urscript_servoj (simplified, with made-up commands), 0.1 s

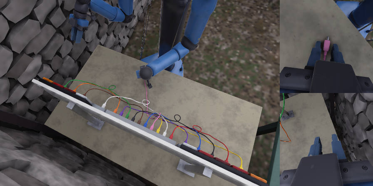R joints 20 0 145 14 -104 -12, 466 -301 296, 67 0 -74, 0 -100 0, 26. L joints -18 -6 101 28 -106 -108, 310 35 18, -33 -38 -87, -75 66 0, 26. Torso joints 682. Base. Camera 743 393 1042, -27 -26 -93, -59 81 -5
right: servoj([0.3457, -0.0002, 2.5256, 0.2359, -1.8145, -0.2066])
right: rq_move(183)
left: servoj([-0.3074, -0.1078, 1.7623, 0.4954, -1.8421, -1.8911])
left: rq_move(183)
set_torso([0.682])
set_base([0.000, 0.000, 0.0000])

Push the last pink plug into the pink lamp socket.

left: servoj([-0.3075, -0.1078, 1.7637, 0.4946, -1.8427, -1.8904])
left: rq_move(254)
set_base([0.000, 0.000, -0.0002])
